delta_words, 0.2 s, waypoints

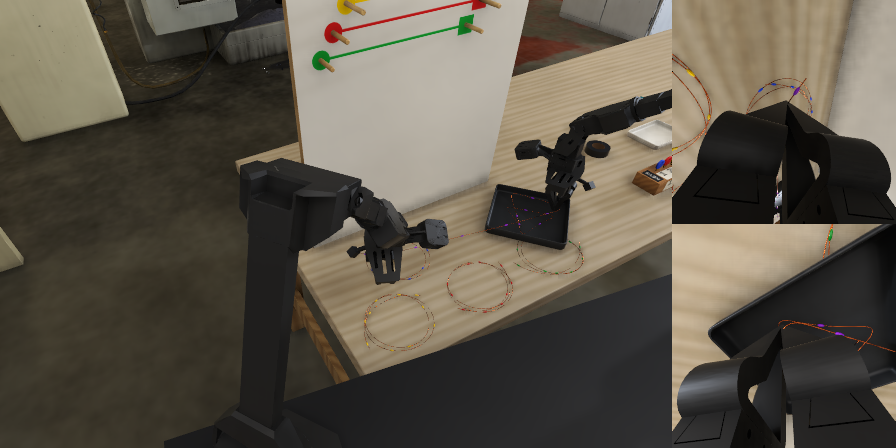R 468 681 784, -2 100 -3, -60 -4 -80, 0. L 51 653 621, -5 88 48, -5 -48 87, 0. Camera 1476, -3 67 74, 100 5 0

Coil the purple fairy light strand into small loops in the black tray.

R right 1 down 7 away 2 cw 3 L right 3 down 4 away 1 tipaway 0
